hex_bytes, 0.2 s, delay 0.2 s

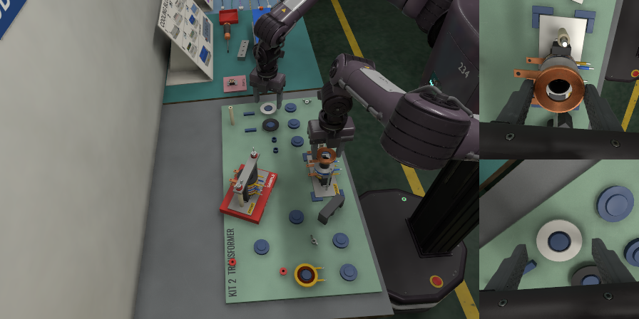R 28 824 885, 0 100 0, 89 0 -46, 73. L 178 762 593, 0 100 0, 100 0 5, 57. Base. Camera 1659, -7 79 61, 100 9 0

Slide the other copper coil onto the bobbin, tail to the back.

8008008008008008005677F97F780B7FD7FE81C90C800800800
